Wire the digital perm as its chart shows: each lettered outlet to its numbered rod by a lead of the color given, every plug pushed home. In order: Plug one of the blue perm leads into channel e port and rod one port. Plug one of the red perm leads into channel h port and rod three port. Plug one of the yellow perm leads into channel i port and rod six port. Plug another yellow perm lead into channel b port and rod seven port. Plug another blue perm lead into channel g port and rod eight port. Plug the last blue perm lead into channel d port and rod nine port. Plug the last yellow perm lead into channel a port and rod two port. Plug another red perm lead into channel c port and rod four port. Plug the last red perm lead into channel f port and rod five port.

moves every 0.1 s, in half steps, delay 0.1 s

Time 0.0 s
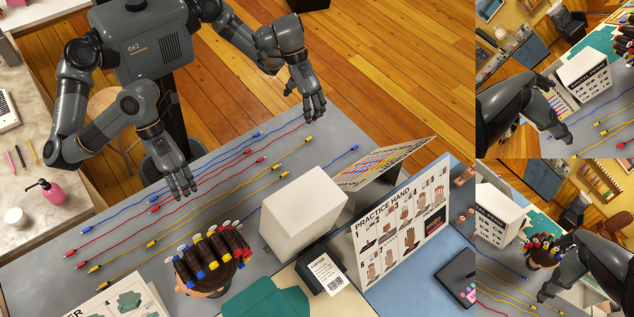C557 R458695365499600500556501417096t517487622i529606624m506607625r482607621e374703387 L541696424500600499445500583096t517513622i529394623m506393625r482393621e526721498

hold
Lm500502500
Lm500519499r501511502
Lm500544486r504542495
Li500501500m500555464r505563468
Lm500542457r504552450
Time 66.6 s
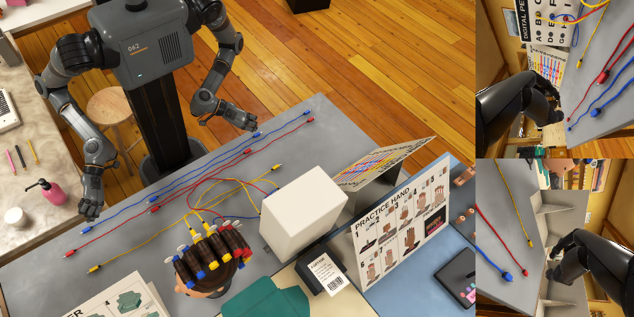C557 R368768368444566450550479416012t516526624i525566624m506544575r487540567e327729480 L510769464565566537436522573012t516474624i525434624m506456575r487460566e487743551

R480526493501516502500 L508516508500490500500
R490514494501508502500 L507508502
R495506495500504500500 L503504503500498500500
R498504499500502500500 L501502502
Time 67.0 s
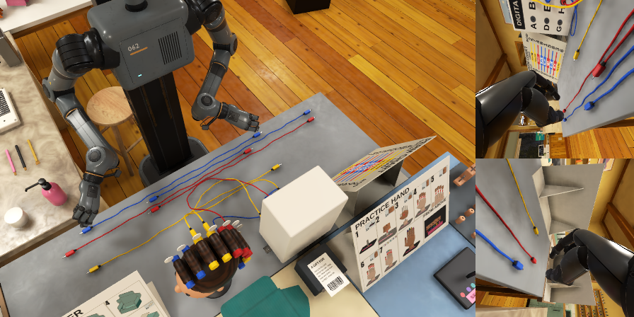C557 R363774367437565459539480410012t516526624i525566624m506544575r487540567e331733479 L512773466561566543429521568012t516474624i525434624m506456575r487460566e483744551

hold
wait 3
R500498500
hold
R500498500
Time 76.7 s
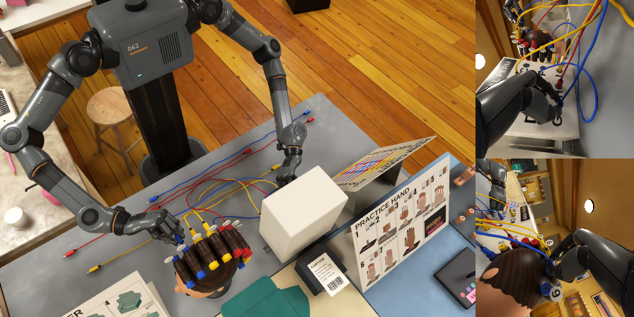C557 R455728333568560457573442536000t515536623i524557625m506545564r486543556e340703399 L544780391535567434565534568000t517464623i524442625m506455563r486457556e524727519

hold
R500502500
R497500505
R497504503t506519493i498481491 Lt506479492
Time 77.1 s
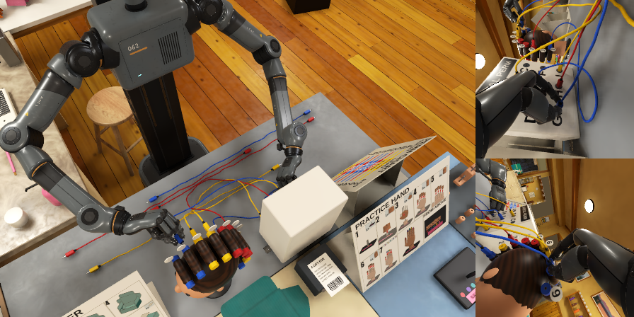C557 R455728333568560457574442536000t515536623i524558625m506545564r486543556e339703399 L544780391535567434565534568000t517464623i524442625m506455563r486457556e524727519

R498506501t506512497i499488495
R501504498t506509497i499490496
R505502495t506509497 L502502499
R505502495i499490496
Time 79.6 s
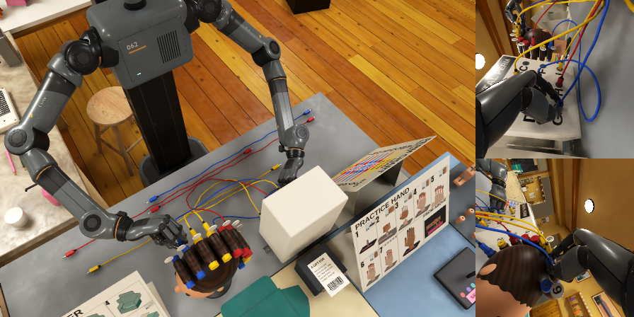C557 R457729330568560457573442536000t517536623i525558625m506545564r486543556e344704397 L545780389534567434565534568000t516464623i524443624m506455563r486457556e524727515

R504504493 L509504496
hold
L511504493
hold
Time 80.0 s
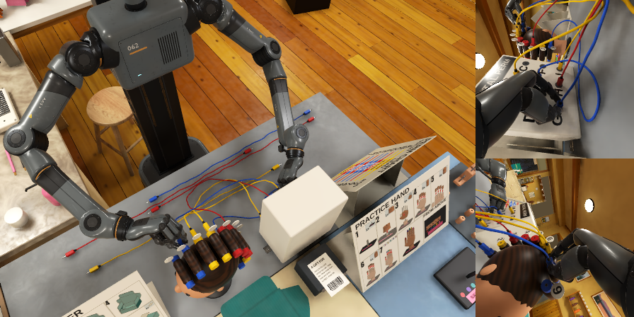C557 R457729330568560457573442536000t517537623i525558625m506545564r486543556e343704397 L545780389534567434565534568000t516464623i524443624m506455563r486457556e524727516

R504504493
R501502498 L504502499
R499500502t503516495i499483493 L499502504t503484494i499516493
Rt501505499i499494498 Lt502494498i500506498
R500500500t500499500i500501500 L500500500t501501500i500499500
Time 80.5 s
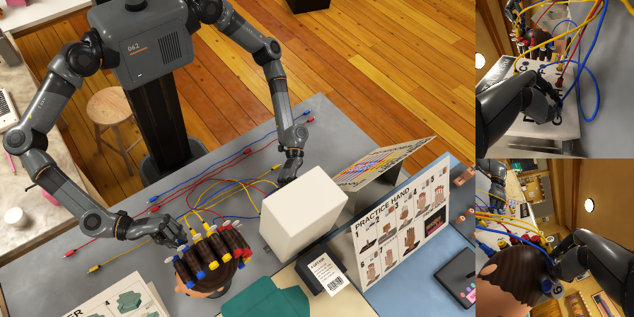C557 R457729330568560457574442536000t516537623i525558625m506545564r486543556e342704397 L545780389535567434565534568000t514464622i524443624m506455563r486457556e524727517

Rt501499500i500501500 L500500500t501502500i500499500
R497498503t501498500i500501500 L499498504t501502500i500499499
R479482514i500501500 L491482521t501502500
R458464528500504500500t500498499 L485464543500498500500t500503500i500499500
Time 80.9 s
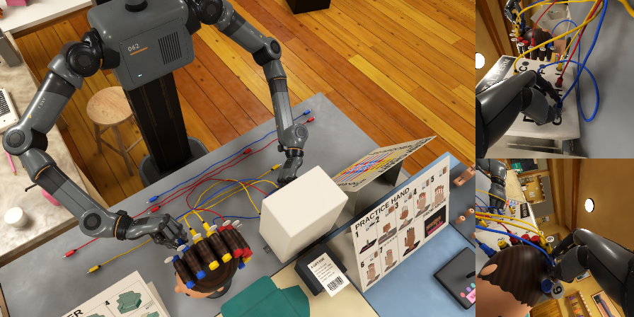C557 R456729330568560457574443536002t516534623i525561625m506545564r486543556e342704398 L545780390535567434565534568002t515466623i525440625m506455563r486457556e524727518

R437444544499520504500t500494500i501505499m500499504r500499503 L489454577500482500500t500506500i500495500m500501504r500501504
R430440558498534509500t500494500m500499507r500498506 L496456600499466498500t501505501m500502507r500501505
R442464571495544514500t500495501i500504500m500498507r500498508 L506466608499454496500t501504501m500501508r500501505
R459500579494550516500m500500506r500499506 L515474604498448492500t501502501i500498501m500500506r500501505
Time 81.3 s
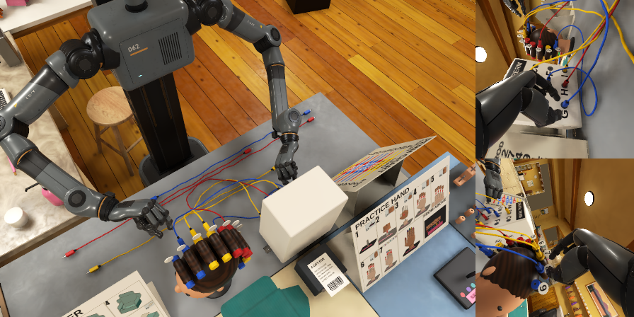C557 R444719338559562448580445525008t517530623i525565625m506544567r487542559e327696407 L544772404543567439555534576009t516471623i525436624m506456567r487458559e523725536

R470530582492552517500m500500505r500500504e456508559 L522482600498446492500m500499505r500501505
R475544583491552515500t500499500r500500503e476524544 L524484597498446492500r500501504e390544569
R475548585491554515500e493540529 L522486598497446490500m500500502e384542554
R474554588493554514500e512562515 L521488604498444492500
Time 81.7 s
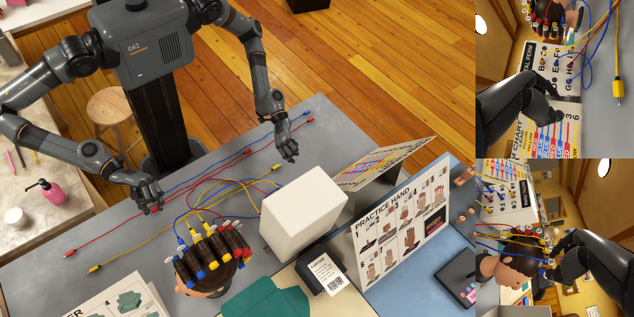C557 R436723355529563428590456497011t517527624i525566625m506543574r487541566e317696419 L549767427565564459525533591012t516473624i525434625m506456574r487459565e505732555

R476560587495554514500e532594512 L525490611500444494500r500500501
R478568589500556515500 L529494616503444497500
R482576588506554513500 L531498618506446500500
R484586587509554510500 L532502620507448504500
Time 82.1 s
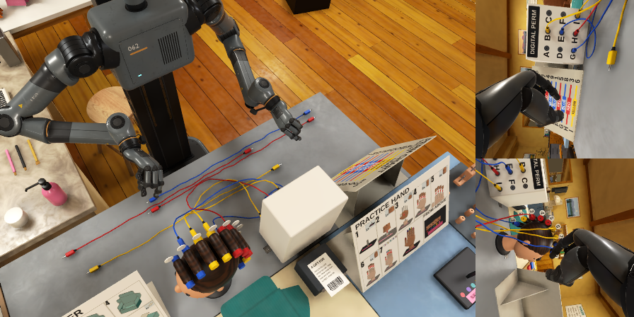C557 R428735373492562422585464462012t517526623i525566625m506544575r487540567e322714423 L554765452578561488489533594012t516473624i525434625m506456575r487460567e483737563

R489598584511554510500 L532508622508452506500
R494606578512552507500 L532512622508454508500
R495606566512550507500 L535518615508454508500e467494509
R491602552510548508500e572562582 L536524604508456506500e475502498
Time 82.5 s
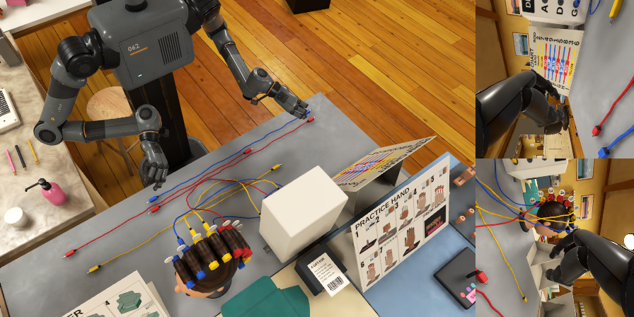C557 R423757393457566439563473427012t517526623i525566625m506544575r487540567e342741438 L562767482572566522452526584012t516473624i525434625m506456575r487460567e469734568

R487584530508540508500e558546586 L534528580507462502500e482512486
R487560512504530507500e543528569 L526530553504470501500e490518478
R488536501502520506500e528514544 L518524528502480501500e498516478
R491522496503512503500e516508529 L512516513502488499500e502512485
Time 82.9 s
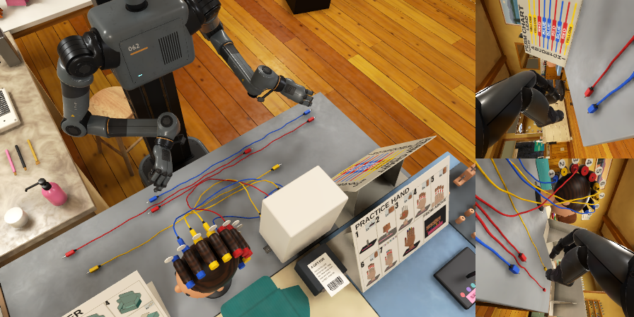C557 R420772399440565454543479412012t517526623i525566625m506544575r487540567e350747451 L567772497564566539433522571012t516473624i525434625m506456575r487460567e467736566

R495512495e508504521 L506508507502494499500
R497504497500502500500e505502517 L503504503502496499500
Re503500512 L502502499500498500500
R500500500
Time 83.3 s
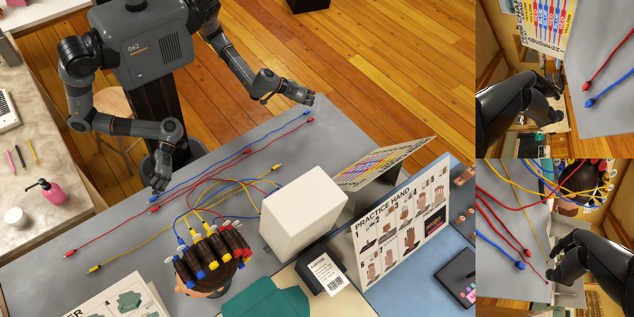C557 R419775398436565459538480410012t517526623i525566625m506544575r487540567e353748456 L569774499561566544429521567012t516473624i525434625m506456575r487460567e467738564

L500500500
hold
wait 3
L498498501
hold
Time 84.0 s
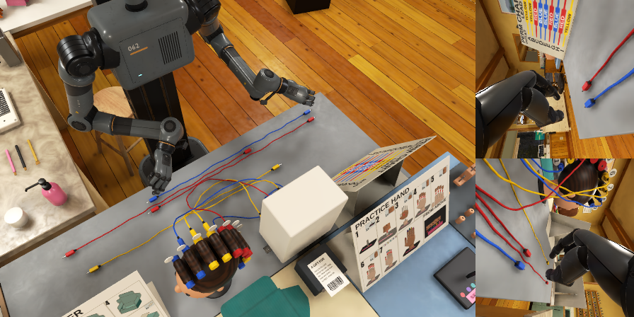C557 R419775398436565459538480410012t517526623i525566625m506544575r487540567e353748457 L569774499561566544429521567012t516473624i525434625m506456575r487460567e467738564

hold
hold
R496526499 L501526498
R491554496500498500500 L503554497499502498500
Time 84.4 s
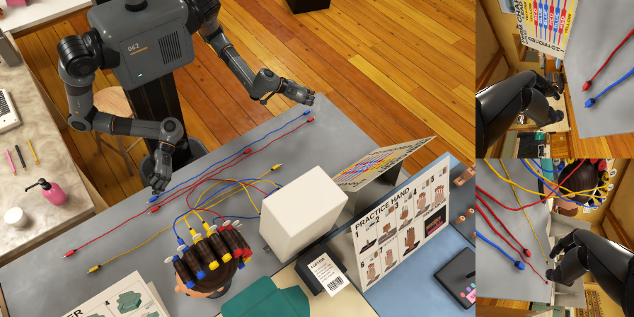C557 R419775398436565459538480410012t517526623i525566625m506544575r487540567e353748457 L569774499561566544429521567012t516473624i525434625m506456575r487460567e467738564

R486572493 L503572497
R488572493 L503574497
R493560496499498498500 L501560498
R498542499 L500540500
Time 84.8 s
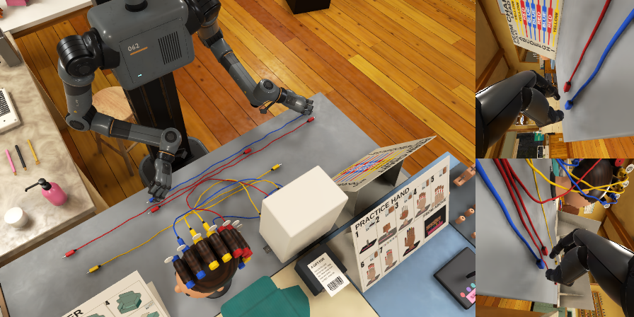C557 R416791397437565458539480410012t517526623i525566625m506544575r487540567e352748457 L570790498562565544430522567012t516473624i525434625m506456575r487460567e467741560

R501520502 L501522502
R501506502
hold
Ri500499500 Lt501501500
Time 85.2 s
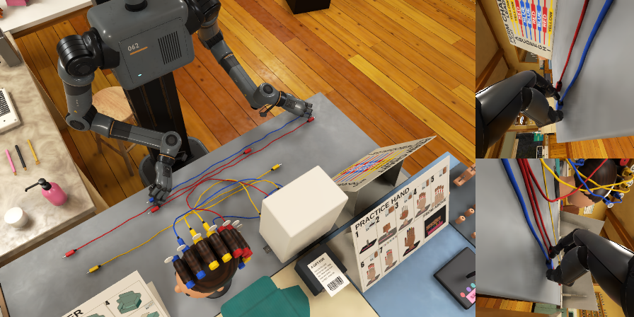C557 R416793397437565457539479410012t516527623i525567625m506544575r487540567e352748457 L570793498562565543430522568011t516473624i525434625m506456575r487460567e467741559

Rt501502501i499496500 Lt501497500i499504500
R502500501t501504501i499494500 L502500499t501495500i499506500
R503498503502498501500t501505500i499493499 Li499506500
Rt501506499i499492499 Lt501495500i500507500
R501500502500500500500t500506499i499493499 Lt500496500i499507500
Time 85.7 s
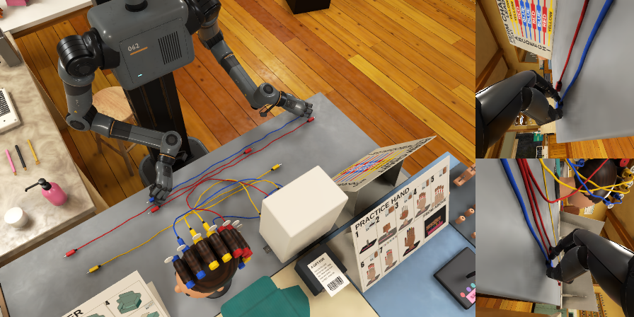C557 R417793397437565457540480411006t517531624i525563625m506544575r487540567e352748458 L570793498562565543430522568004t516468624i525439625m506456575r487460567e467741559

Rt500504500i499494500 Lt500496500i499507499
R501498502t500503500i499494499 L500498500t501496498i500507497
R501486502t501504499i500492498 L500484500500502500500t502487496i499513494m500500497r500500497
R501470502499496498500t502514495i499483493m500500497r500500497 L497468497500506500500t502486495i499513494e503490518
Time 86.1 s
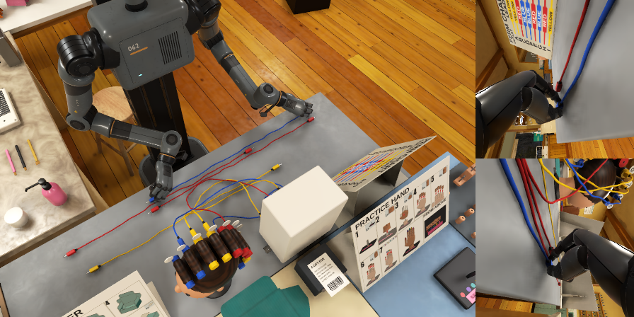C557 R417793398437565457540480411001t516534624i525559626m506544575r487540567e352748458 L570792498562565543430522568001t516468624i524443625m506456575r487460567e467741559

R504448499498486492500t503523491i498476489e466488488 L487450483500516500500t502489497i499510496m500500497r500500497e504480530
R509430494498474486500t503524491i498476489m500500497r500500497 L476440465500526500500m500500497r500500497e508474537
R511414470497464482500m500500497r500500497 L466440433500538500500m500500497r500500497
R511404447496458478500i498477489m500500497r500500497 L460448403501544502500t504490497m500500497r500500497
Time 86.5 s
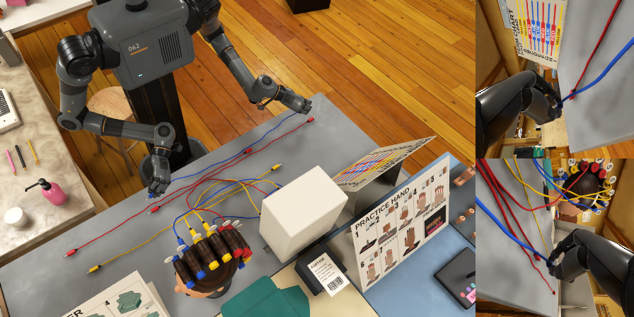C557 R419781396449569449550476417000t513536623i524556625m506544571r487540563e345745456 L567781492568565534440522577000t515466623i524444625m506456571r487459563e468737565

R511400433498454476500m500500497r500500497 L458454389501546502500t504488497i499511496m500500497r500500497
R512400429498452476500t508522492m500500497r500500497e417422437 L460456387501548502500t504486496i499513495m500500497
R514400428495452474500e420410434 L458458387501548502500t504484495i499515494m500500497r500499497
R513400426495452474500t509522492m500500497r500501497 L458462387501548502500t504482494i499518492m500500497
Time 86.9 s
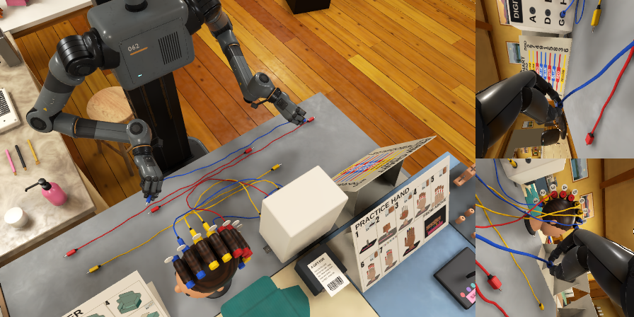C557 R423757379486574435571462441000t512536623i524556625m506544567r487541559e324728441 L557770465575566506475521594000t516466623i524443625m506456566r487459559e482734567

R514404422497454474500 L459466385501548502500t504480493i498520491
R515406417497454474500 L460470382501548502500t505478491i498522489m500499498r500499499
R516412413497452474500m500501498r500501499 L460474380499548502500
R517418407495452474500 L460480380499548502500r500499499
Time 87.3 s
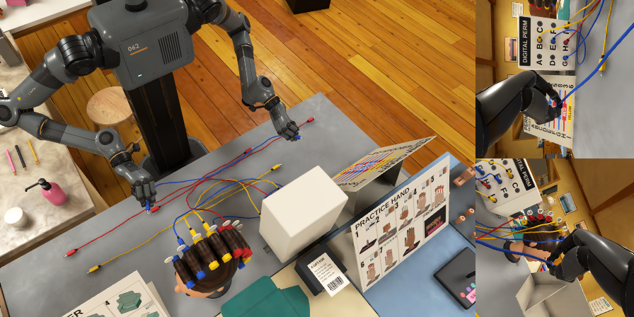C557 R427740365518573434579449465000t512536623i524556625m506544565r487542557e316713434 L549764442573566483504520598000t514465623i524444625m506455564r487458557e496732563

R517432402495454474500 L460486380501548502500
R523452401497454474500 L462492380501548502500
R536490403498456476500 L473500381499548504500
R549522411498460478500 L487508388499548504500
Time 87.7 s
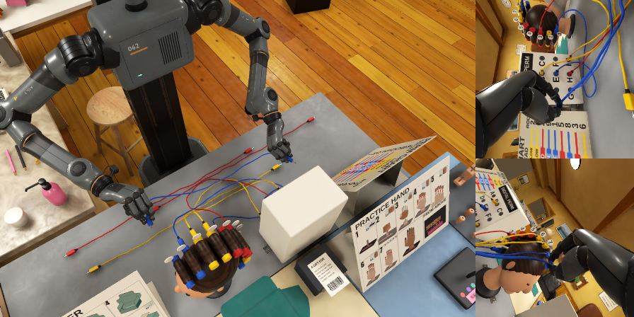C557 R435728343555564447574433497000t512536623i524556625m506545564r486542557e322712422 L539761412561566456542520589000t514464622i524444625m506455563r486457556e520726543

R550532431499468482500t509523491r500501500 L504514408501540502500t508480492i498522489
R542528454498476486500 L518518435501530502500
R527518476497484490500 L519514462499520502500
R515510488498492494500 L514508482499512502500
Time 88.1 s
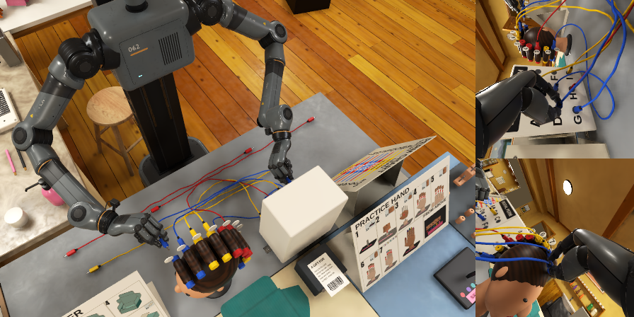C557 R444733333570557458566426510000t512536623i524556625m506545564r486543557e334719414 L539765397549567445560519577000t515465622i524444625m506455563r486457556e529719531

R507506494499496498500 L508504492t507482494i498519491
Rt510523491 Lt507489497i499513495
R499502498 L503502497500502500500t506491498i499510496
hold
